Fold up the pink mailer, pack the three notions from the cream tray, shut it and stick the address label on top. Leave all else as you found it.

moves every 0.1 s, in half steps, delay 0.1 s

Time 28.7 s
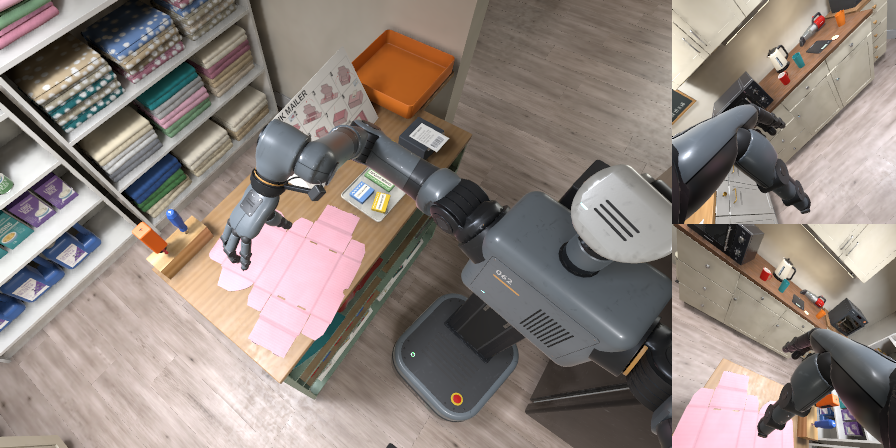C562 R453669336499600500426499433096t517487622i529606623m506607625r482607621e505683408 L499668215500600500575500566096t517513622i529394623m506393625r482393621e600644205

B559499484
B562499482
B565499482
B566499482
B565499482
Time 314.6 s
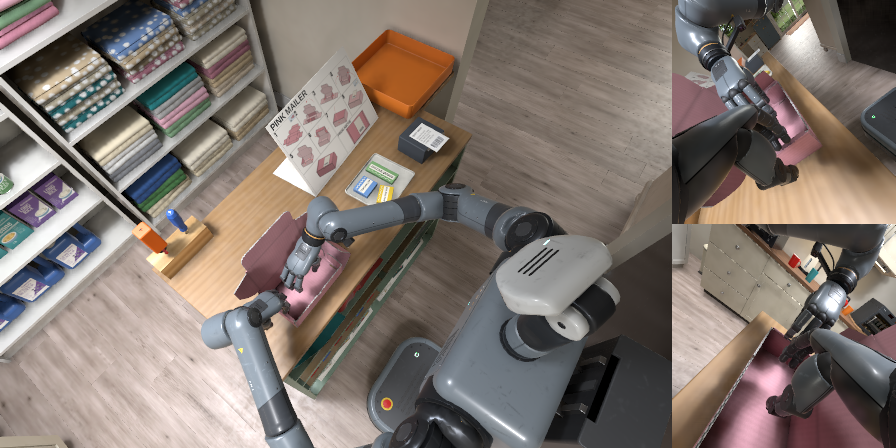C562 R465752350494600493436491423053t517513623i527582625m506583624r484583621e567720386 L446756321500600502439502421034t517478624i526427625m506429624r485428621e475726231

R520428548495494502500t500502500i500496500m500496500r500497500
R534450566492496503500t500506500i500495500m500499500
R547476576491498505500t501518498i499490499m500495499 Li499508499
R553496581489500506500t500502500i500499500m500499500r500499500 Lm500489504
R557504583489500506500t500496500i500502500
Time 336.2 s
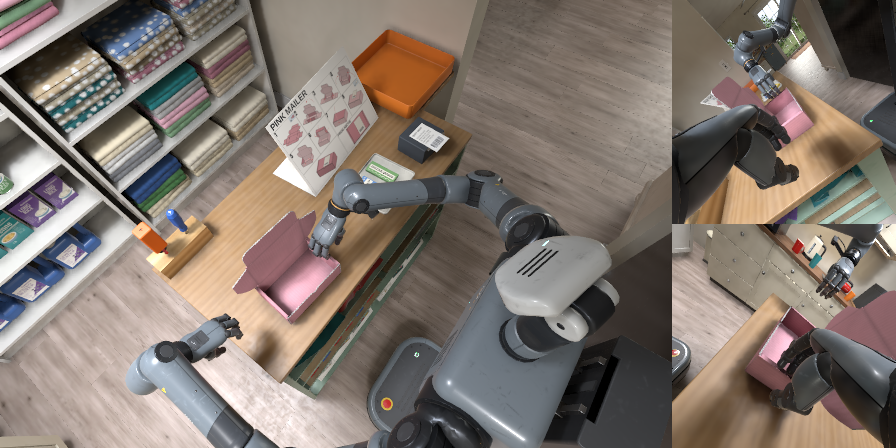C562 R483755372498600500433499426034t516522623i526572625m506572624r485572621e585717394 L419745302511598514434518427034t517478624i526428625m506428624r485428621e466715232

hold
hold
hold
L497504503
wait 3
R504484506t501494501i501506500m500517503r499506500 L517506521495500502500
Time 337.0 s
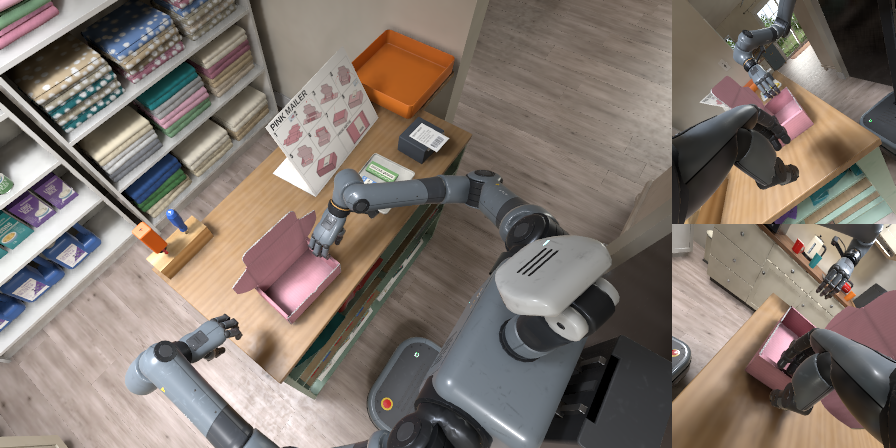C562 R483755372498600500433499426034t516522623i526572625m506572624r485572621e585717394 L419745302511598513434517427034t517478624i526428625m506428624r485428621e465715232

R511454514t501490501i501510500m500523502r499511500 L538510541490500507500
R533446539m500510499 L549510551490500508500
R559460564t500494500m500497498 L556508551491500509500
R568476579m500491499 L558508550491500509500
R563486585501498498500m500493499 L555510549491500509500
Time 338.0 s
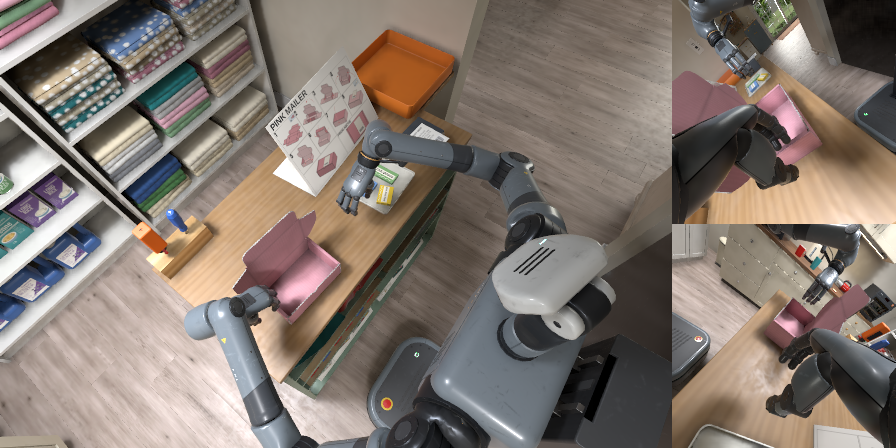C562 R506744407500600500435500424054t517512624i527582625m506583625r484583621e602706399 L440752323500600499433499426034t517478624i526428625m506428624r485428621e470722236

R542506598501496498500 L505504504
R540506597501494498500
R541506595501494498500
R541506595503496499500
R541510595503496499500
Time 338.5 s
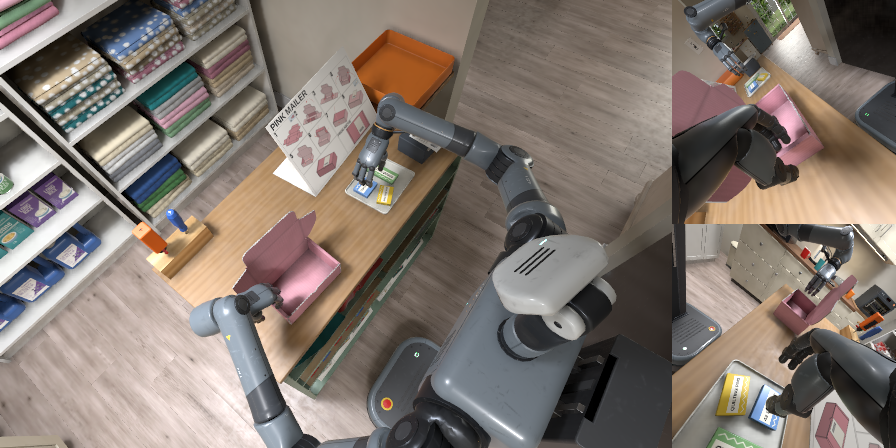C562 R518746433500600499439500421054t517512624i527582625m506582625r484583621e600703401 L441753324500600500433500426034t517478624i526428625m506428624r485428621e470722237

R540524592501496498500
R535540584501496498500
R521556551
R507560519
R502540501
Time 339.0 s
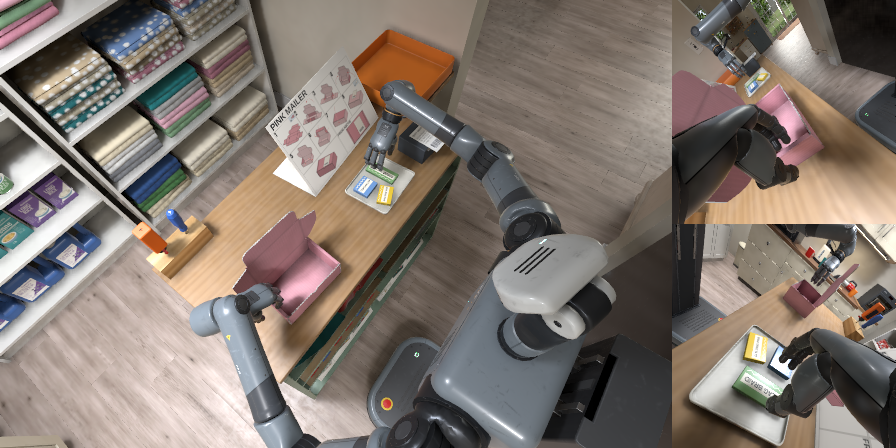C562 R526758452500600499441499419054t517512624i527582625m506582625r484583621e587701402 L441753324500600500433500426034t517478624i526428625m506428624r485428621e470722237

R501514498
hold
R500500500
hold
hold
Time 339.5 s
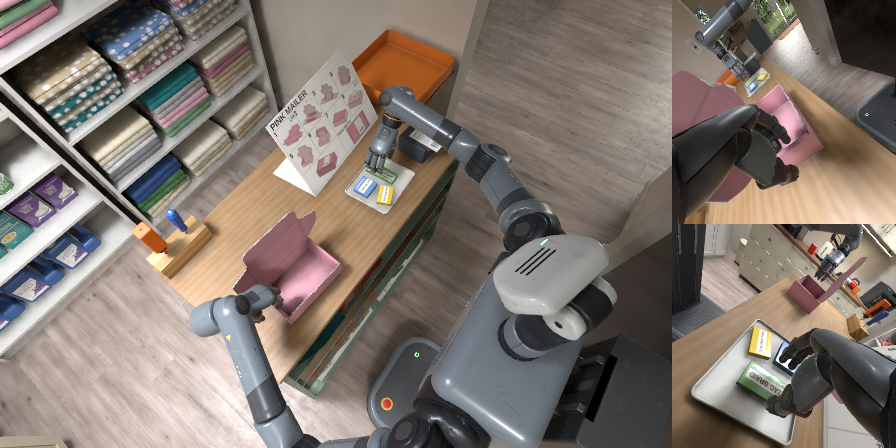C562 R526759452501600500441500419054t517512624i527582625m506582625r484583621e587701402 L441753324500600500433500426034t517478624i526428625m506428624r485428621e470722237

L503498499
R501498498
hold
R500498500
hold
hold
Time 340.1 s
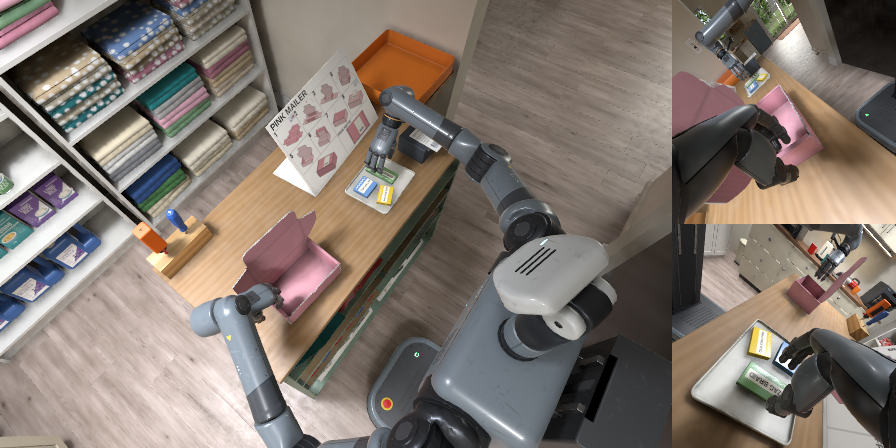C562 R527759452501600500441500419054t517512624i527582625m506582625r484583621e587701402 L441753324500600500433500426034t517478624i526428625m506428624r485428621e470723237

L501508498
L502516496
L502518496
L500512500
L500508500
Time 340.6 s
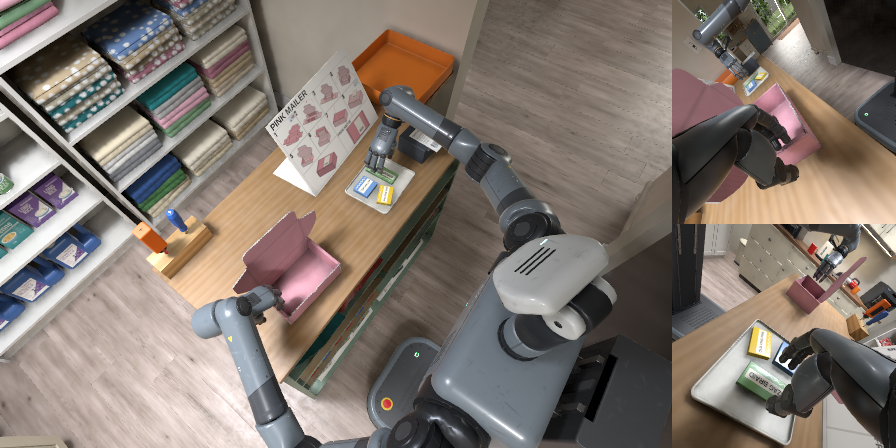C562 R526759452501600500441500419054t517512624i527582625m506582625r484583621e587701402 L442755323500600500433500426034t517478624i526428625m506428624r485428621e471723236

L500508500
L498512499
L498518499
L496522498
L496528498
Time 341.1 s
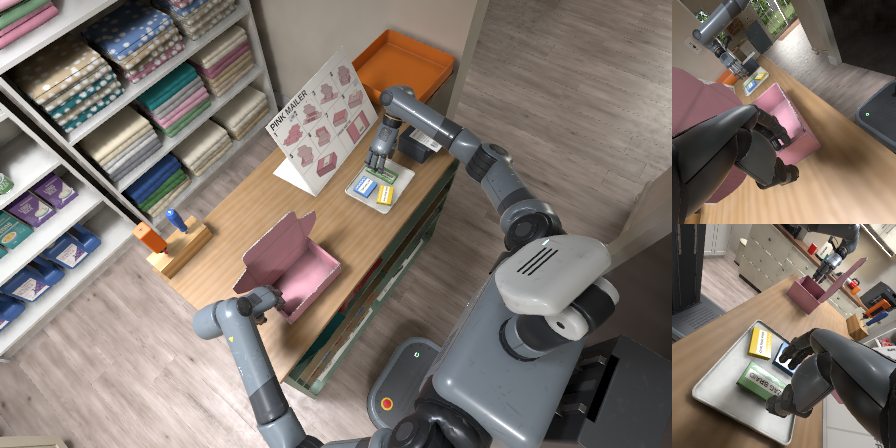C562 R527759451500600500441500419054t517512624i527582625m506582625r484583621e587701402 L442756324500600501433501426033t517478624i526429624m506428624r485428621e471724237

L497534497
L495536496i500497502
L494536495m500498501
Li500495503
Lm500497502
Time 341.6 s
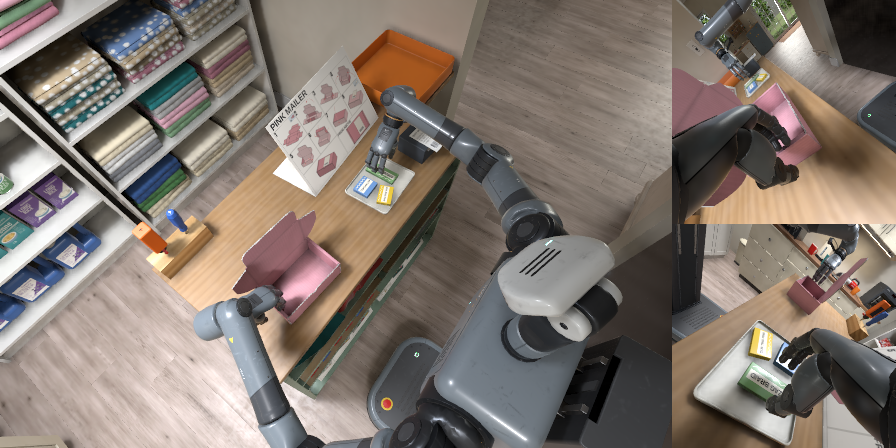C562 R527759451500600500441500419054t517512624i527582625m506582625r484583621e587701402 L442757324501600502433502426032t517478624i526431624m506429624r485428621e472724237

L494536495i501494502m500497501
Li501493502
L494540495
L494544495i501493502
L492546494i501493502m500498501
L493548492i501492502
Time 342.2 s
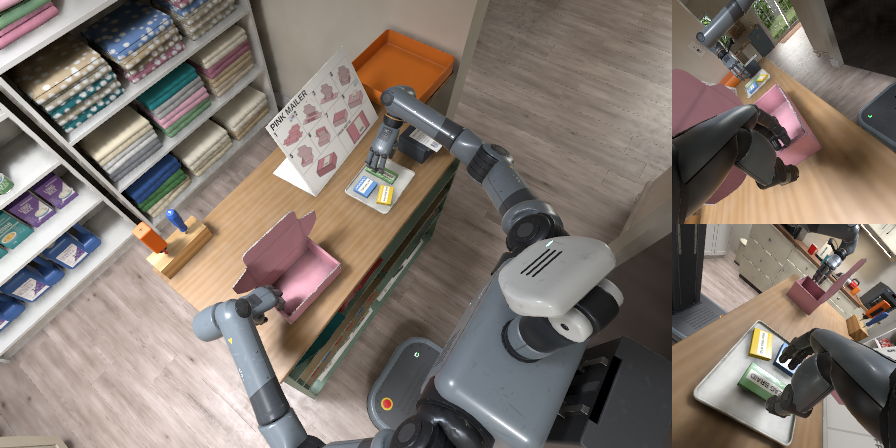C562 R527759451500600500441500419054t517512624i527582625m506582625r484583621e587701402 L442757324502600503433503426033t517478624i526430624m506428624r485428621e472724237

L492550494
L492506503500500500500i501492502
hold
L494508504499500502500
Li500504499m500501500
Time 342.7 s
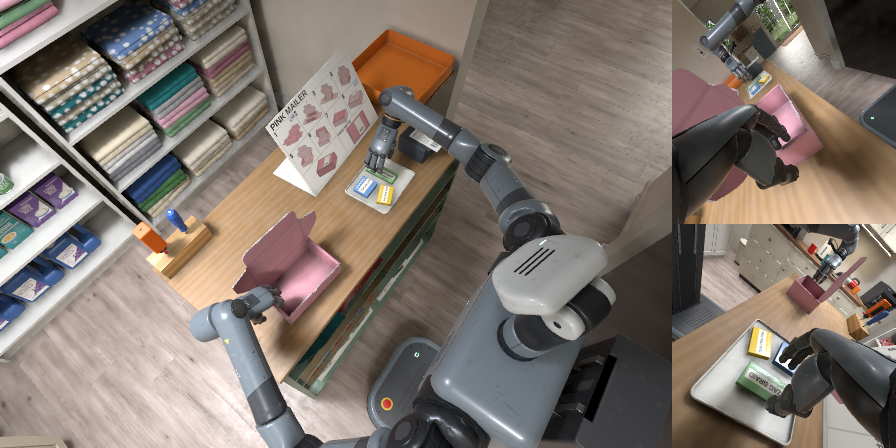C562 R526759452501600500441500419054t517512624i527582625m506582625r484583621e587702402 L441757325503600504432505426037t517478624i526422626m506427624r485428621e472724237

Li500506499
R500502500t500499500i500502500m500501500r500501500 L499504497
R495520498t500498500m500502500 L497488497m500501501
R492544494 L495464496
R494550495 L484456486501500498500
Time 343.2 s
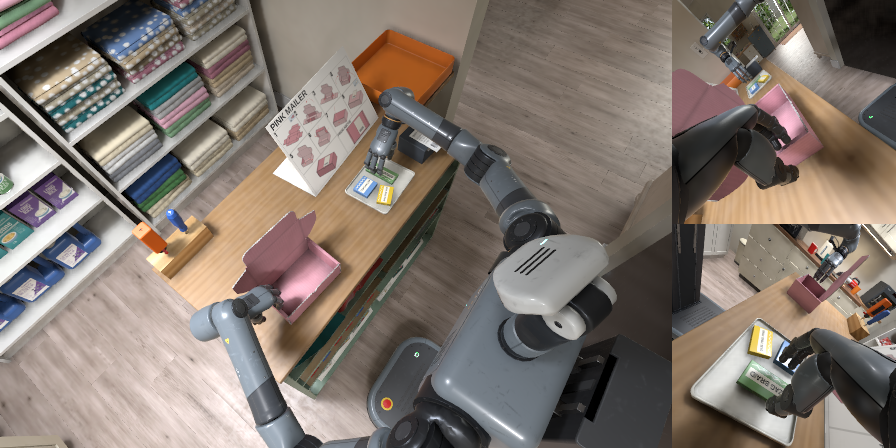C562 R526762451501600500441500419056t517511624i527583625m506583625r484583621e586702402 L441755324502600503433504426034t517479624i526428625m506428625r485428621e471724237

R499542497502498501500 L473464472
R501532498 L464478462503500497500m500500499
R501528498 L458486457504500495500
R498520499 L458490457504500495500
L457490459504500495500
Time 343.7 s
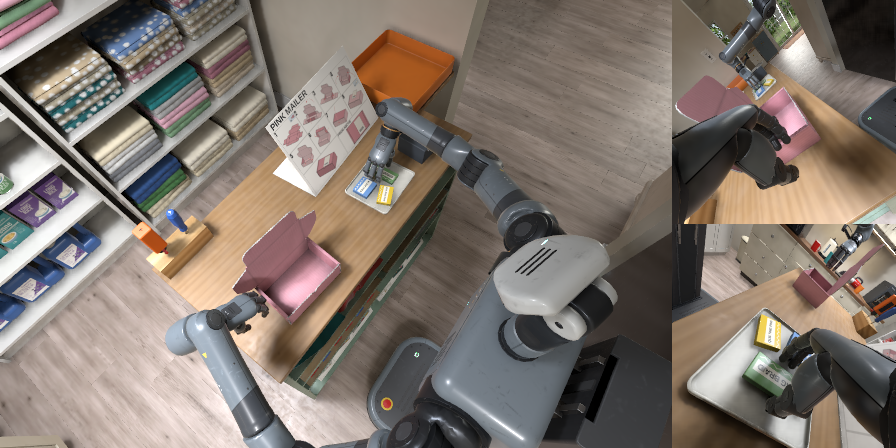C562 R526771451499600500442500419057t517510624i527583625m506584624r484583621e582704400 L432747315505600506433508426034t517479624i526428625m506428624r485428621e469720234

L456492461502500495500
L457492463502500495500
L468494474
R500514500502502496500 L484498491
L497500501500500500500
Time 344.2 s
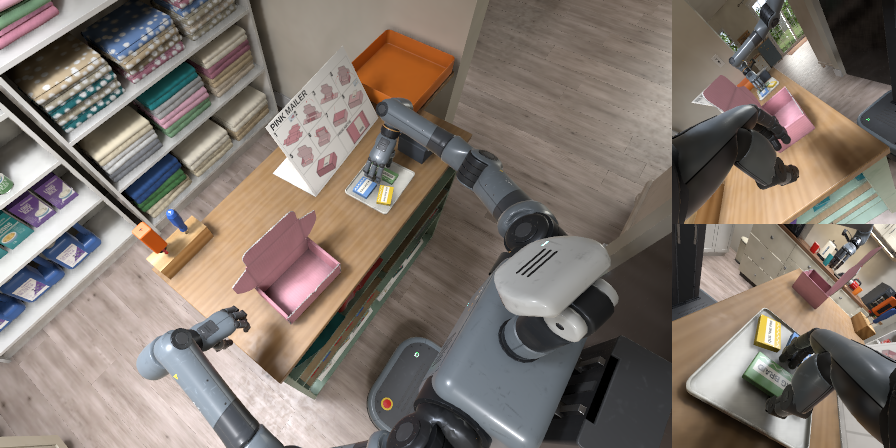C562 R525771451498600499442499419057t517510624i527583625m506583624r484583621e581704400 L423745306509599509433513427034t517479624i526428625m506428624r485428621e466716232

hold
hold
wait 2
L497504503
Rm500501501
hold
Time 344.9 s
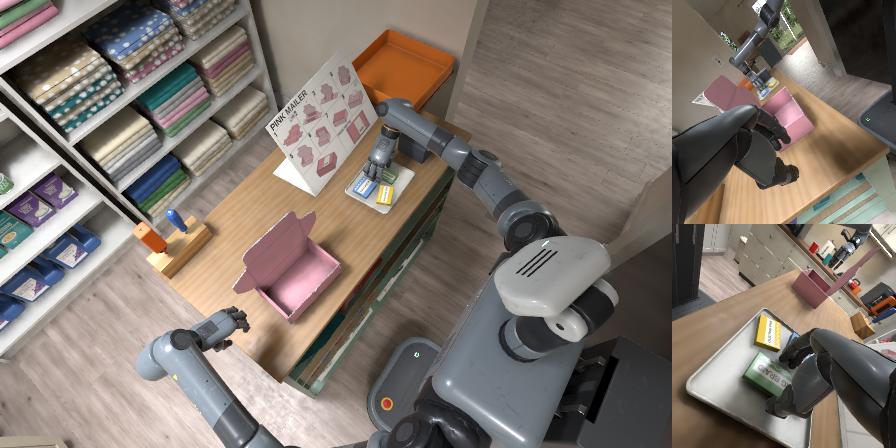C562 R525771451498600499441498419057t517510624i527583625m506583624r484583621e581704400 L423745306509599509433513427034t517479624i526428625m506428624r485428621e466716232

hold
R499500502
R499486502
R498474499
R501468498
R503476499
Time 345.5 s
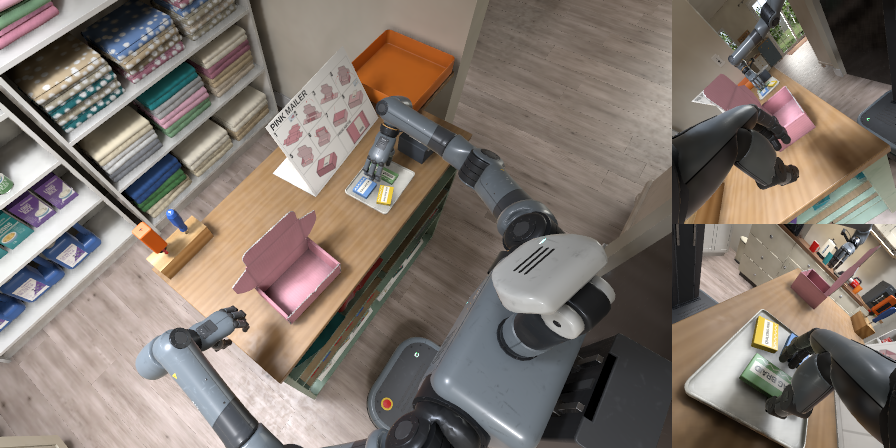C562 R525767451500600500441500419058t517510624i527583625m506584625r484583621e585704401 L422745307509599509433513427034t517479624i526428625m506428624r485428621e466716232

hold
hold
hold
hold
hold
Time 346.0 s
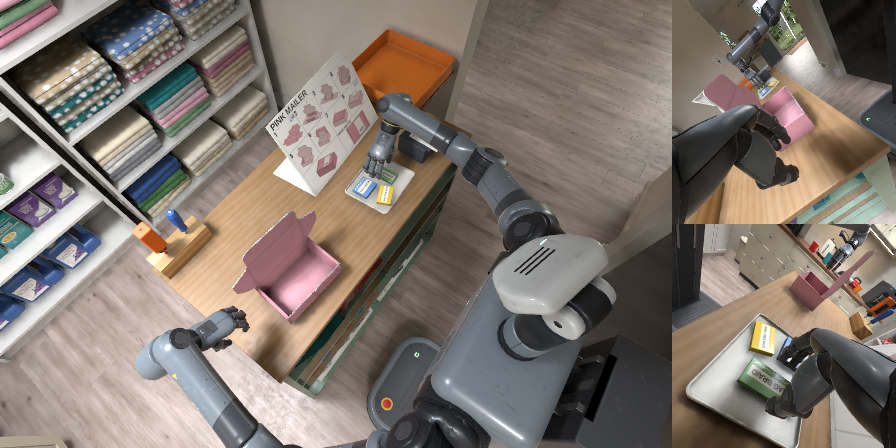C562 R525765451500600500441500419058t517510624i527583625m506584625r484583621e585704401 L422745307509599509433513427034t517479624i526428625m506428624r485428621e466716232

hold
R501500498
hold
hold
hold
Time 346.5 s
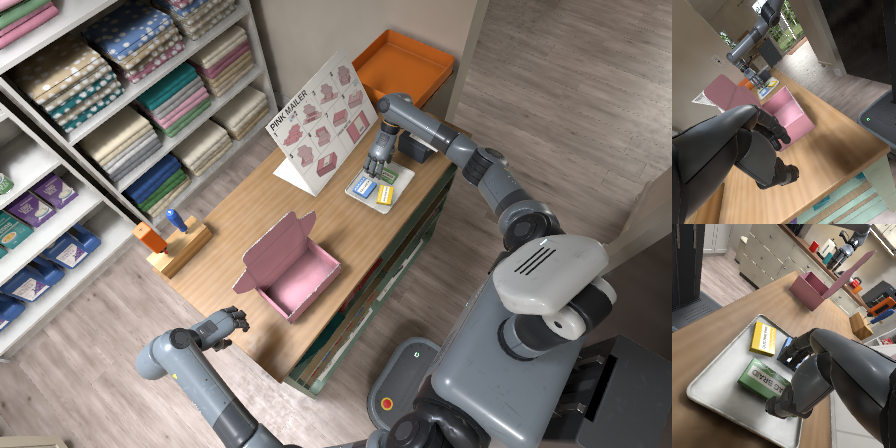C562 R526765451500600500441500419058t517510624i527583625m506584625r484583621e585704401 L423745307509599509433513427034t517479624i526428625m506428624r485428621e466716233

R500516500r500501500
R500532500
R498536499
R499530502
R500518500
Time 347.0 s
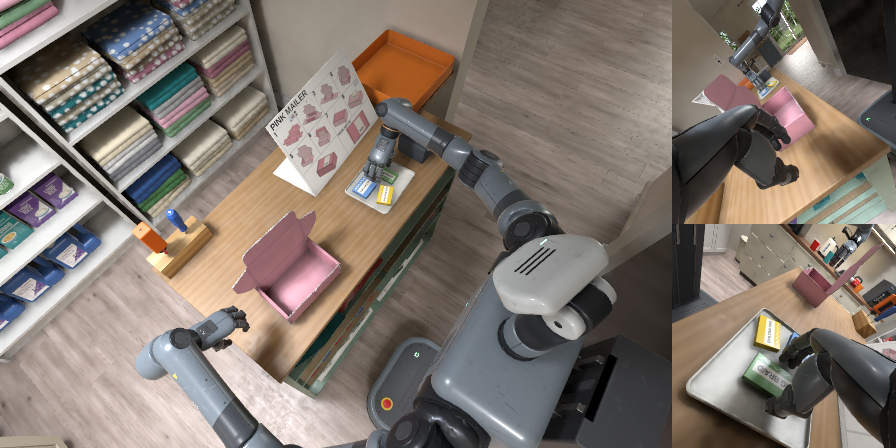C562 R525770451500600500441500419058t517510624i527583625m506584625r484584621e583705400 L423745307509599509433513427034t517479624i526428625m506428624r485428621e466716233

Rm500500499
hold
Rm500501500
hold
Rm500501501
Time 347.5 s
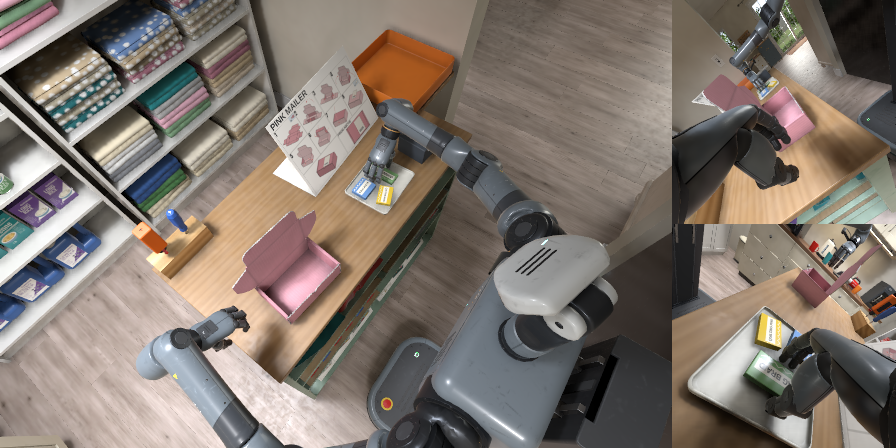C562 R525771451499600500441499419058t517509624i527583625m506584624r484584621e581705400 L423745307509599509433513427034t517479624i526428625m506428624r485428621e466716233

R500508500t500502500i500498500m500498501r500497500
R500504500t500505500i500495500m500495500r500495500
R500500500
Rt500504500i500495500m500495500r500495500
R501500503t500504500i500495500m500495500r500495500
